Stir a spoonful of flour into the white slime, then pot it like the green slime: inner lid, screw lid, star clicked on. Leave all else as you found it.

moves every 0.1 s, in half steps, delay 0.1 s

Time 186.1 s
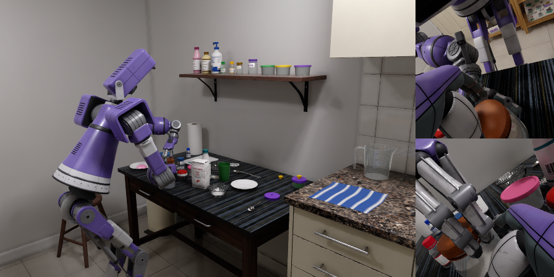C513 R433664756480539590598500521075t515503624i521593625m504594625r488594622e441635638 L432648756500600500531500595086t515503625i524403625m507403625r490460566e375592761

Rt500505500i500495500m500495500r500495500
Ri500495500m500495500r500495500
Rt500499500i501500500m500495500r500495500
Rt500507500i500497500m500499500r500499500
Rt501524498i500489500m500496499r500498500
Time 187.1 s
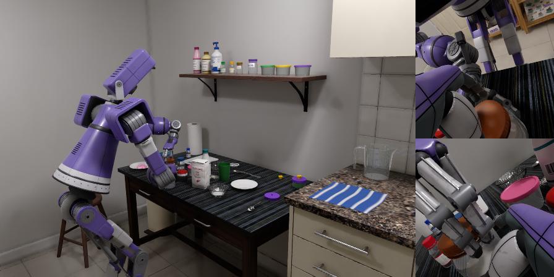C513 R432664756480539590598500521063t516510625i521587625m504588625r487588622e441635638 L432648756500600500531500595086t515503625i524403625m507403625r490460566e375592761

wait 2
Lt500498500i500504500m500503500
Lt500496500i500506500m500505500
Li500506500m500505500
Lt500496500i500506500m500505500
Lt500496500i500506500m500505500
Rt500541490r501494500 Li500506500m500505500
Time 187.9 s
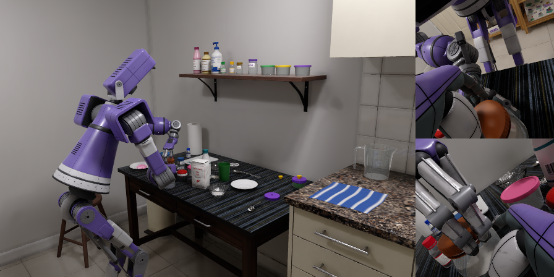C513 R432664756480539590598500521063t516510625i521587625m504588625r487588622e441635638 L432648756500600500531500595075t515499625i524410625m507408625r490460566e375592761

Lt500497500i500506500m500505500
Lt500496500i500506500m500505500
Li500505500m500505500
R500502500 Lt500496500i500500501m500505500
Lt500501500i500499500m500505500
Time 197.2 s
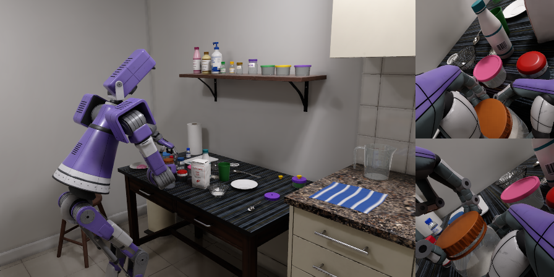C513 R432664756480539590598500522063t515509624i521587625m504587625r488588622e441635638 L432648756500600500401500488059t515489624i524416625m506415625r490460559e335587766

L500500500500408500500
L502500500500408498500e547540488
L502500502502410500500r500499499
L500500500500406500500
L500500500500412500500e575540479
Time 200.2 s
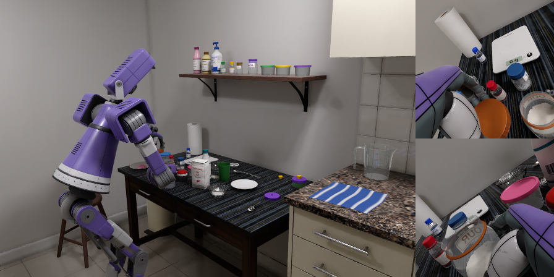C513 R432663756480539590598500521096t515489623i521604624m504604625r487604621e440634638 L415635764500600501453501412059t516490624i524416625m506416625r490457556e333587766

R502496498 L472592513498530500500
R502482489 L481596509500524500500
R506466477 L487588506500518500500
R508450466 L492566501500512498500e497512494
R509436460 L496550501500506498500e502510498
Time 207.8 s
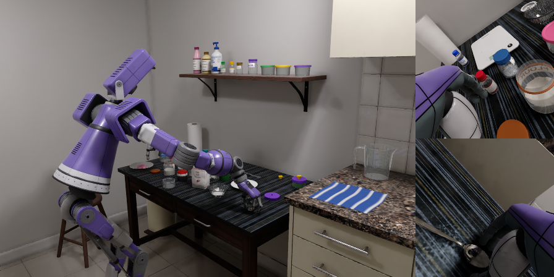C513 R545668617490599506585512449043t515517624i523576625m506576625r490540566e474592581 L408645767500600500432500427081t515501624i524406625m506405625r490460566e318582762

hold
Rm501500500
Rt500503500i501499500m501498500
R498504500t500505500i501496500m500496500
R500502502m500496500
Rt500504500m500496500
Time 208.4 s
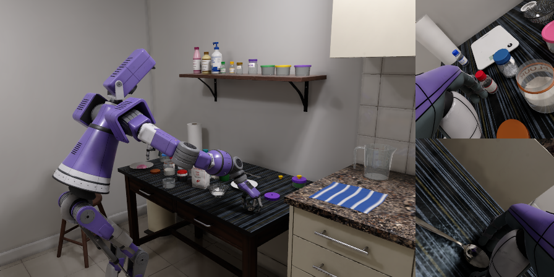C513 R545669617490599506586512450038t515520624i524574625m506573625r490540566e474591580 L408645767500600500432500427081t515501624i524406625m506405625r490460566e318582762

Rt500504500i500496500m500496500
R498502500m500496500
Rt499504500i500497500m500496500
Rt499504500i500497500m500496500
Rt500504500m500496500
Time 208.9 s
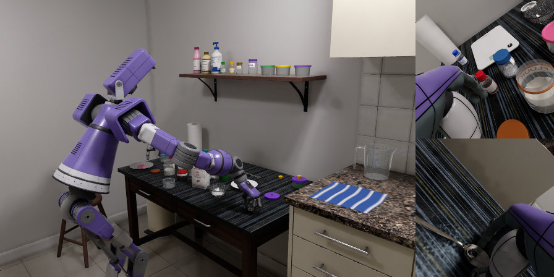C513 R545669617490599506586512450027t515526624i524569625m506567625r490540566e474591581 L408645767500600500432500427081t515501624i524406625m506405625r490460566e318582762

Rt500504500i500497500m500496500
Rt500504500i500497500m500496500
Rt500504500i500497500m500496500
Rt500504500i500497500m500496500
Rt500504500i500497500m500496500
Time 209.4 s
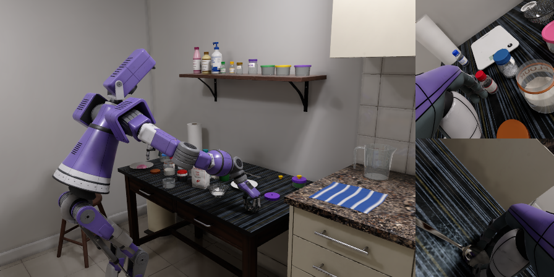C513 R544669617489599506586512450017t515531624i524565625m506561625r490540566e474591580 L408645767500600500432500427081t515501624i524406625m506405625r490460566e318582762

Rt500505500i500497501m500496500
Rt500505500i500497501m500496500
Rt500505500i500496500m500495500
Rt500505500i500494500m500495500
Rt500503500i500494500m500495500
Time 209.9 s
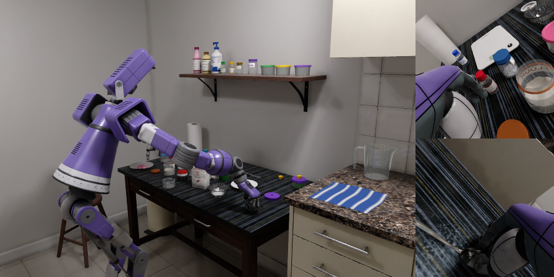C513 R544669617489599506586512450005t515537625i524560625m506555625r490540566e474591580 L408645767500600500432500427081t515501624i524406625m506405625r490460566e318582762

Rt500500499i499495500m500501500
Ri499494499
Rt500507498i499498499m500497498
Rt501514496i499497498m499493497r500500498
Rt502518495i499496498m499491497r500500497
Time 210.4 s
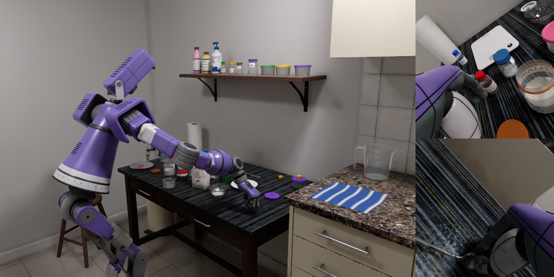C513 R544669617489599506586512450001t515538624i524554625m507554625r490540566e474591581 L408645767500600500432500427081t515501624i524406625m506405625r490460566e318582762

Ri499494498r500500497
Rm499491496r500500497
R500496500m499490495r500500497 L500500500498500498500t500497500i500504500m500503500
R500476500r500500497 L503494506490498492500t500491500i500509500m500509500
R497452505502500500500 L506486509480494481500t500487500i500513500m500512500
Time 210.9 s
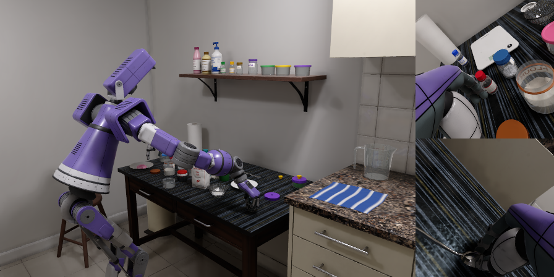C513 R544668617489599506586512450000t515540625i524555625m506553626r490540561e474591580 L408645767502600498432500427077t515500624i524408625m506407625r490460566e318581762

R487430518509496503500t501515494i498493497m500493496r500501497 L507478515469492471500t500488500i500513500m500512500
R475422533513490506500 L507474517460490466500t500489500i500512500m500512500
R469414542516486507500 L509470519455488461500t500489500i500512500m500512500
R465412547517484507500r500501498 L509470519454488459500t500490500i500505500m500511500
R462414551520484509500 L509472519454488459500t500491500i500505500m500505500
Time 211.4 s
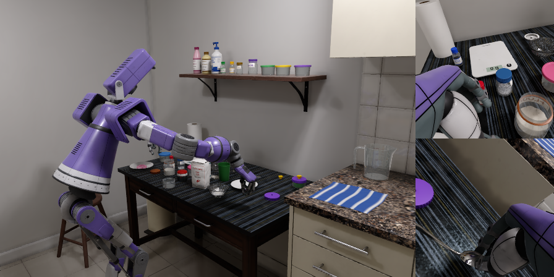C513 R539648625485598515589520458000t515540625i523555625m506552625r490541558e473581574 L412638769532589467438493422039t515481624i524428625m506427625r490460566e309575760

R461422554520486509500 L509474517457488463500t500497500m500503500
R463434553517486507500t500515495r500501499 L509476515462488466500t499500500i499500500m501500500
R464452551516488507500 L508480513466490469500t500496499i499502499m500504499
R464460551516490507500 L510484510467492471500t500499500i500501500m500501500
R463466553513490506500 L510484510467492473500t500495499i500503500m500502499e499530494
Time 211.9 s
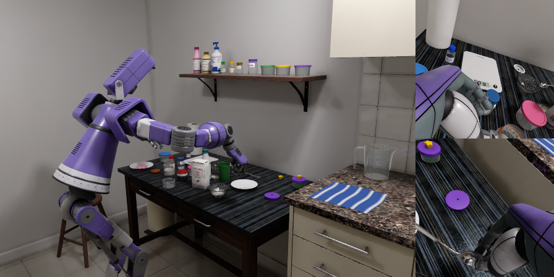C513 R528630640476593528591531474000t515540625i523555625m506552625r490543556e472572571 L415630773560557444442483420028t515475624i523431625m506432625r490460566e306573758

R457470558513490506500 L510482510467492471500t501489497i500506499m500505498r500500497
R452478565513490506500 L512482508464490468500t500501500i500500501m500499500r500500501e495554485
R446484576515488505500 L516478509461488462500i500498500r500500501e498574476
R440490586515488505500 L514478510455488461500i500497501e502596465
R438494588515490505500e516538536 L512474512454488459500e508606454
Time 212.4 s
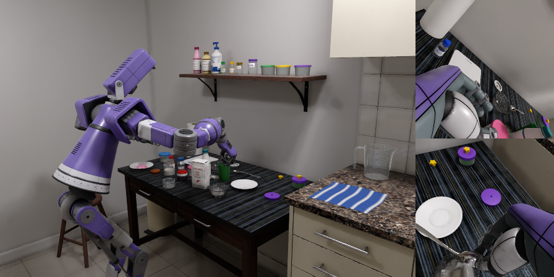C513 R515623658469588537592538488000t515540625i523555625m506553625r490543556e474576574 L419624776577516438443473423026t515473624i523432625m506432625r490460566e306585755

R436498588516488507500 L514476512454488459500e517610446
R436496588516488507500 L516476509455488461500e529608442
R436500588515488505500 L516482507459488464500e535594443
R438500588515488505500 L511484506471492473500e533568454
R436500588515490505500 L509490503481496483500e525546467
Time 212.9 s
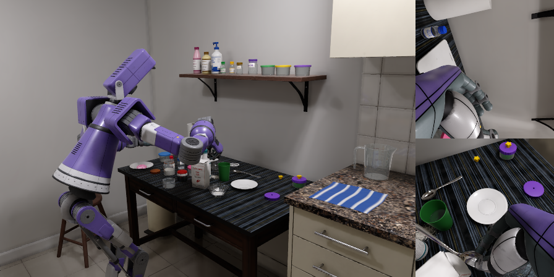C513 R497622683460580545590543503000t515540625i523555625m506553625r490543556e478588586 L423616779579465450439464429028t515475624i523432626m506432625r490460566e311613741

R436502588515490505500 L504496501490498492500
R438504586515488505500
R436504588515488505500t499515494i499494498
R438504588513490506500
R436506590516490507500
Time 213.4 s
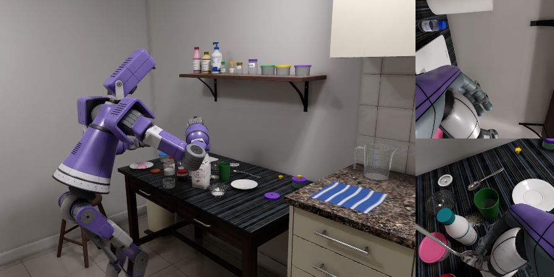C513 R479622707451571550586547519000t515540625i523555625m506553625r490543556e480601605 L424614779578457454438463431028t515475624i523432626m506432625r490460566e315619736

R438506588515488505500
R436508586517488505500e483528568
R438510588517488507500e481526564
R438514588520486509500
R436514588522484508500
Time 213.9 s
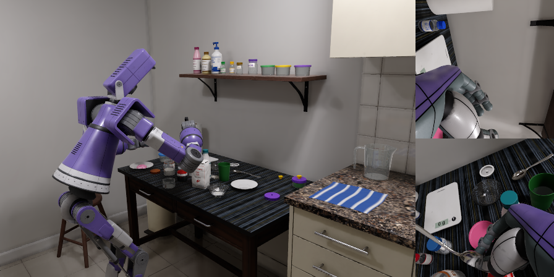C513 R461624732440560553580548536000t515540625i524555625m506553625r490543556e476610625 L424614779578457454438463431028t515475624i523432626m506432625r490460566e315619736

R436518588524482508500
R440520586526480510500
R442522585528480511500
R448520576526482510500e465516547
R461518557521486506500e476508535
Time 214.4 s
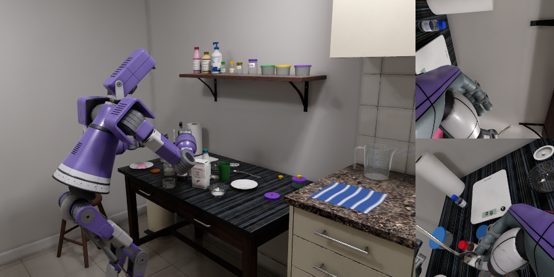C513 R444628756426541553567544560000t515540625i524555625m506553625r490543556e465618641 L424614779578457454438463431028t515475624i523432626m506432625r490460566e315619736

R478512536515492505500
R491506516 L500500500
R498502502502500502500
hold
hold
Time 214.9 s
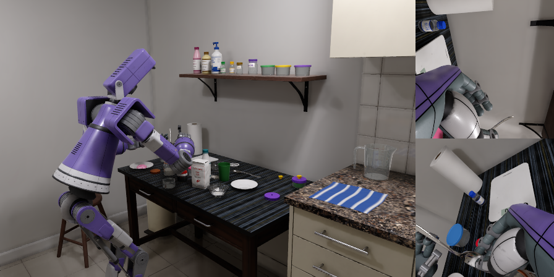C513 R439630763421534552562540568000t515540625i524555625m506553625r490543556e461619647 L424614779578457454438463431028t515475624i523432626m506432625r490460566e315619736

hold
L512492500497502505500
L522484500495504509500e505488519
L526482500495506509500e509490519
L526484498495506507500e511492518
L523484492497504505500e510496512
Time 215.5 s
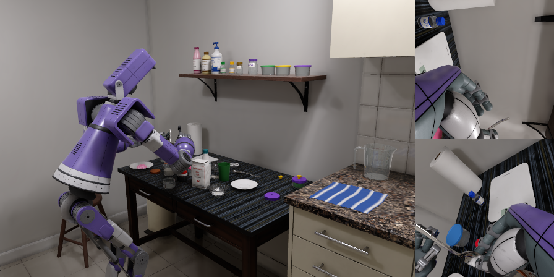C513 R439630763422534552562540568000t515540625i524555625m506553625r490543556e461619646 L427612779578460453438458434028t515475624i523432626m506432625r490460566e316617739

L521488490e509502503
L518490489e510504500
L516492489e508506499
L509496494
hold
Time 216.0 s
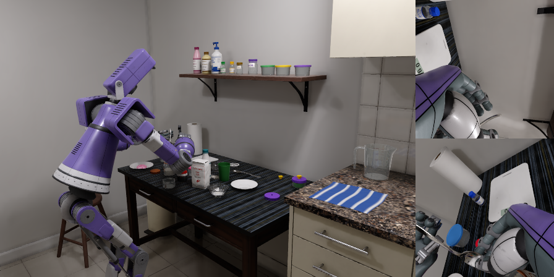C513 R439630763422534552562540568000t515540625i524555625m506553625r490543556e461619646 L433609777578460452438456435028t515475624i523432626m506432625r490460566e319617741

hold
L500500500
Lt500498501i500504500m500502501
Lt500496501i500506500m500504501
Lt500495500i500506499m500505500
Lt500494500i500506500m500506500
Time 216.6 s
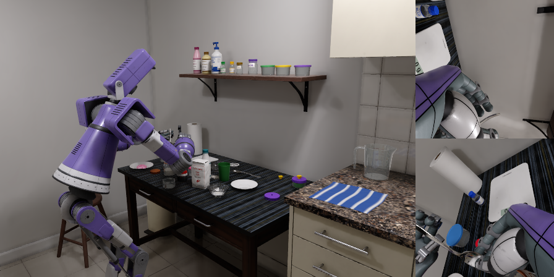C513 R439630763422534552562540568000t515540625i524555625m506553625r490543556e461619646 L433609776578460452438456435024t515473625i523435626m506434626r490460566e319618741

Lt500494500i500506500m500506500
Lt500495500m500505500
Lt500495500i500506500m500506500
Lt500494500i500506500m500506500
Lt500494500i500506500m500506500
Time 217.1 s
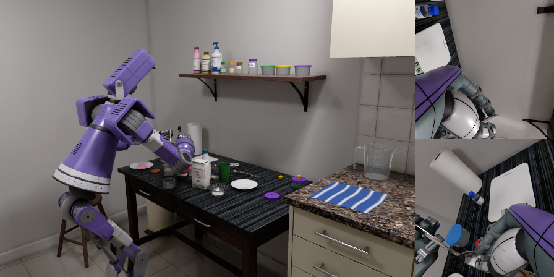C513 R439630763422534552562540568000t515540625i524555625m506553625r490543556e461619646 L433609776578460452438456435008t515465625i524443626m506442626r490460566e319618741

Lt500494499m500505499
Lt500495498i499503498m500502498
Lt501487495i498507497m499506497r500500498
Lt502479491i497510495m499509495r500500497
Lt503477490i497511495m499510494
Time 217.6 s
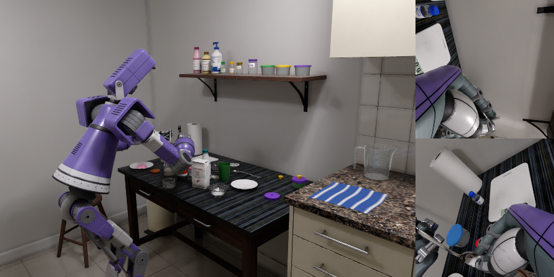C513 R439630763422534552562540568000t515540625i524555625m506553625r490543556e461619646 L433609776578460452438456435000t515461624i523448625m506447625r490460566e319618741

Lm499510494r500500497
Lm499510495r500500497
Li498511495
Lr500500497
hold
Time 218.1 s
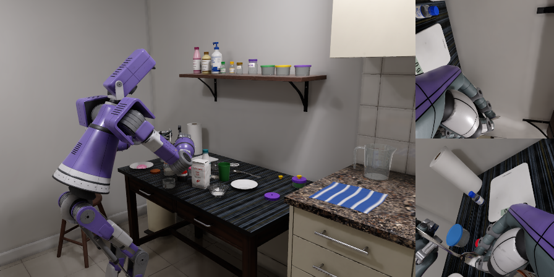C513 R439630762422534552562540568000t514540625i523554625m506553625r490543556e461619646 L433609776578460452438456435000t515460624i523449625m506447625r490460560e319618741

hold
Rt499507498i500497499m500496498 Lr500499498
R500500500500498500500t501500500i500499500m500499500
Rt500499500i500501500m500501500
Rt500499500i500502500m500502500 Lr500499499
Rt500499500i500503500m500503500
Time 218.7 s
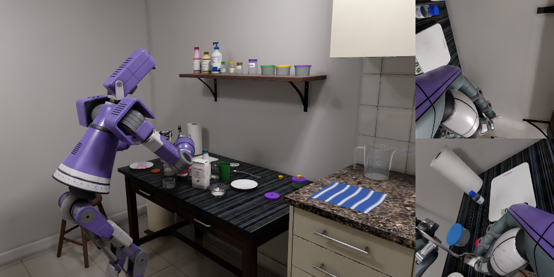C513 R439630762421534551561540568002t515537625i524555625m506554625r490543556e461619646 L433609776578460452438456435000t515460624i523449625m506447625r490459557e319618741

Rt500498500i500503500m500503500
Rt500492499i500508500m500508500r500499504 Lt503479491r500499499
Rt500488499i500513500m500513500r500498506
Rt500486499i500514500m500514500r500497507
Ri500508500r500499505
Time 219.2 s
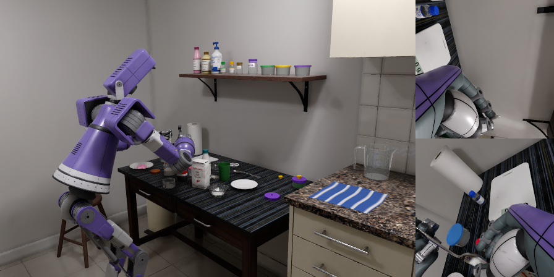C513 R439630762421534551561540568023t514528624i524567625m506565625r490541560e462619646 L433609776578460452438456435000t515459624i523448625m506447625r490457556e319618741

Rr500500504
Rt501499500
Rr500500502
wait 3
R500498500
hold
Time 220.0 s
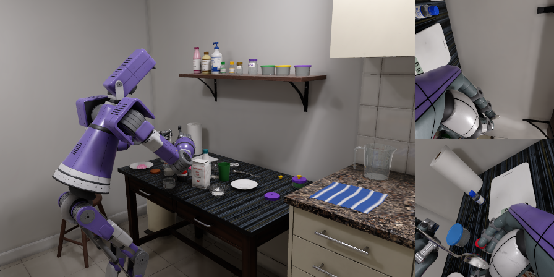C513 R439630762421534551561540568035t515522624i524572625m506572625r490540566e462619647 L433609776578460452438456435000t515459624i523448625m506447625r490457556e319618741

R511494494
R529488483
R547480469500504498500
R564472460499510494500
R576462458500522490500 L500500498500498502500
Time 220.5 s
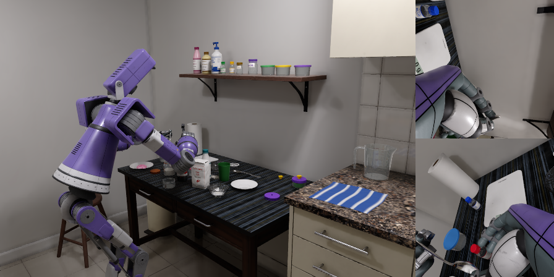C513 R447627758423535553564539566035t515522624i524572625m506572625r490540566e465618643 L433609776578460452438456435000t515459624i523448625m506447625r490457556e319618741

R583454461501534484500 L501502494505492507500
R584454459501542482500 L500504488508486513500
R582458455499544482500 L500504486511482518500
R581462450499544482500e510496462 L503504481514482520500
R575470442501540482500e509496458 L504502479516482520500
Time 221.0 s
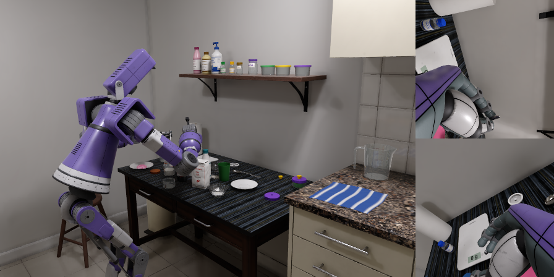C513 R471615747452545575588527540035t515522624i524572625m506572625r490540566e469616631 L434610774587473459451455426000t515459624i523448625m506447625r490457556e313611744

R572478435499536484500e506498452 L502502479516480520500e491388563
R569482427499532484500e503500447 L499504484516476520500
R567488419500530486500e501498437 L498508486514476522500
R565494416500530488500e499496433 L497510484514478524500
R560494414500528486500e498492431 L499508484512482520500
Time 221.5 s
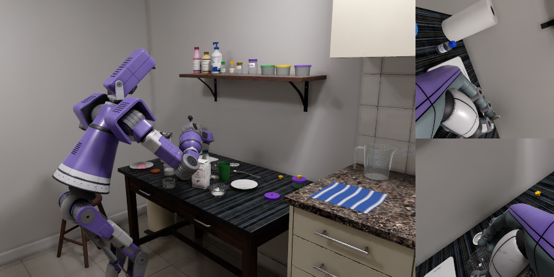C513 R492610727486550585599513509035t515522624i524572625m506572625r490540566e471615617 L435612770597495475476459412000t515459624i523448625m506447625r490457556e311587757

R556496413498526486500e496490430 L502506487509488515500
R551496410498524488500e493484426 L503504491506492509500
R547498407498522488500e491478422
R542500403496522487500e488472417 L500500498
R538502400494520487500e485462415
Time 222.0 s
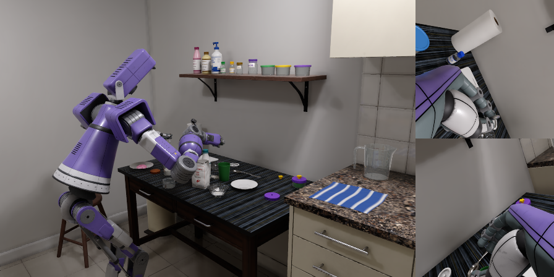C513 R507609702512552585599501486035t515522624i524572625m506572625r490540566e470612597 L435613768599506484488463408000t515459624i523448625m506447625r490457556e314586759

R533502399492518487500e484450409
R527502398492514487500
R519502401492512489500
R512504415492510491500e483416428
R509506425492508491500e476436443
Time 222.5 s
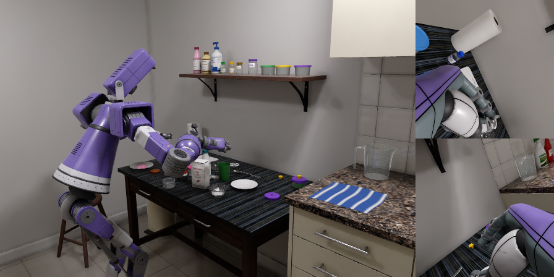C513 R515609674530555578595488472035t515522624i524572625m506572625r490540566e464596572 L435613768599506484487463408000t515459624i523448625m506447625r490457556e313586759

R505510426490508492500e447494450
R506516408488512490500e414530448
R504522396488514488500e396538449
R500526392487514486500e389530454
R494534395487514484500e388526465
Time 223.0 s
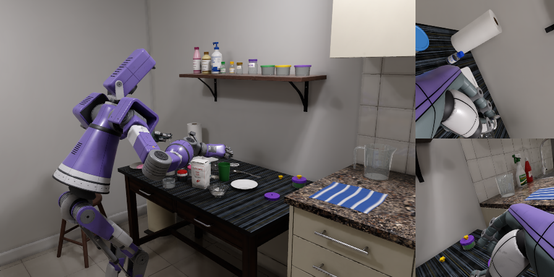C513 R517614650542558569591476465035t515522624i524572625m506572625r490540566e447593557 L435613768599506484487463408000t515459624i523448625m506447625r490457556e313586759

R491538400487514484500e392522476
R485546403485516484500
R482552406485516484500
R479554414487514484500e391538515 Lt502480492m500511494
R478554421487514486500e397540526
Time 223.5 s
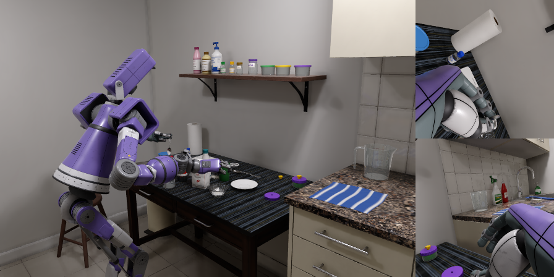C513 R513625622560559554580458458035t515522624i524572625m506572625r490540566e416601552 L435613768599506484487463408000t515459624i523448625m506447625r490457556e313586759

R478548433488512488500e410538534
R484536452492510491500e437532533
R491522471495506495500e461520523
R496510490e486508511
R500502498e498502502
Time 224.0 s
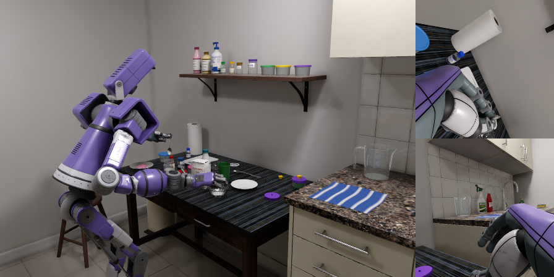C513 R509635608569558544573447456035t515522624i524572625m506572625r490540566e396609559 L435613768599506484487463408000t515460624i523449625m508447625r490457556e313586759

Re502500500
hold
hold
L500524500498500500500t503479491i498511496m497511494
L500546500496500501500
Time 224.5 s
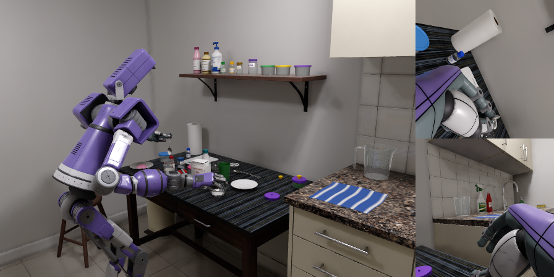C513 R509635608569558544573448456035t515522624i524572625m506572625r490540566e395609560 L435614768599506484487463408000t515460624i523449625m508447625r490457556e313586759

L502560500496500501500
L502564500496502503500
L500562498
L497556494502500500500e508528490
L497550492506498499500
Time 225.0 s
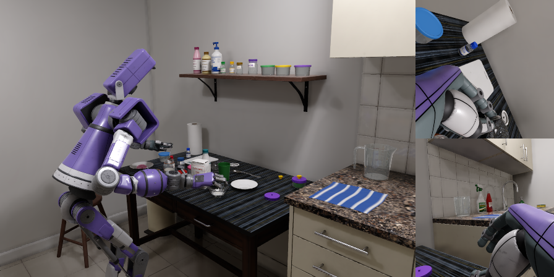C513 R509635608569558544573448456035t515522624i524572625m506572625r490540566e395609559 L435630767598507483487460409000t515460624i524449626m507447625r490457556e315594757

L497546492506500499500
L496542490502500500500
L498530490494500501500
L499522494479500506500
L498518498468500512500t504479491
